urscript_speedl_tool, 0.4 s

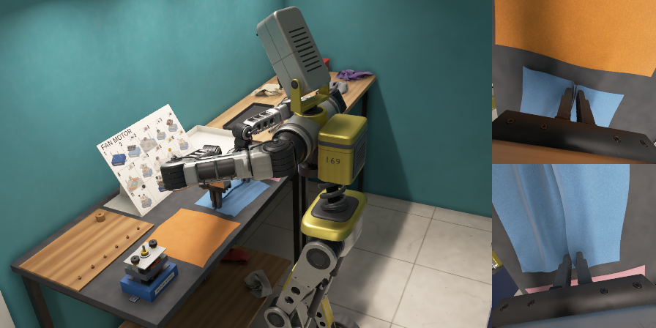R -65 956 1653, -1 100 0, -87 -1 50, 11. L -170 957 1479, 0 100 0, -87 0 49, 10. Base. Camera 970, -3 47 88, 100 7 0

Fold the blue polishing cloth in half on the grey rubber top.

speedl(in_tool([0.000, 0.000, -0.001, 0.01, -0.01, 0.00]), a=5) # right
rq_move(243) # right
speedl(in_tool([0.000, 0.000, 0.000, -0.01, 0.00, 0.00]), a=5) # left
rq_move(243) # left
set_base([0.000, 0.000, 0.000])
